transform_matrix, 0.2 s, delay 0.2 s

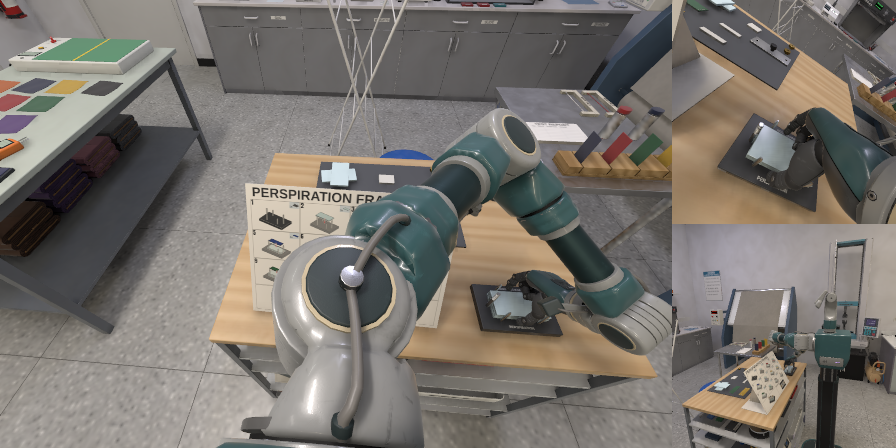R -325 -377 44, 15 -3 -99, -1 -100 2, 44, tips 15 7 124, 15 87 125, 6 44 73, -10 40 63, -21 39 58. Base. Head -86 50. Camera 52 -82 640, 5 -64 -77, -100 -7 0
matrix: 0.989 -0.006 0.146 -0.325 -0.002 -1.000 -0.025 -0.377 0.146 0.025 -0.989 0.044; gripper: 0.044; thumb: 0.015 0.007 0.124; index: 0.015 0.087 0.125; middle: 0.006 0.044 0.073; ring: -0.010 0.040 0.063; little: -0.021 0.039 0.058
base: 0.000 0.000 0.000
head: -1.498 0.874

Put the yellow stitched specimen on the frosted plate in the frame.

matrix: 1.000 -0.013 0.024 -0.340 -0.013 -1.000 -0.010 -0.378 0.024 0.010 -1.000 0.096; gripper: 0.043; thumb: 0.014 0.007 0.124; middle: 0.006 0.044 0.074; ring: -0.010 0.040 0.066; little: -0.021 0.039 0.059
head: -1.496 0.874
